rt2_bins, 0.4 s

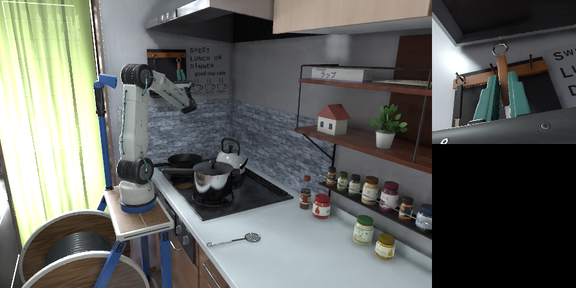R 604 343 614, 0 55 83, 100 0 0, 13. Camera -9 -1406 696, 42 86 -28, 90 -44 0

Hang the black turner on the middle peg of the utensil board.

0 116 143 139 130 127 128 255
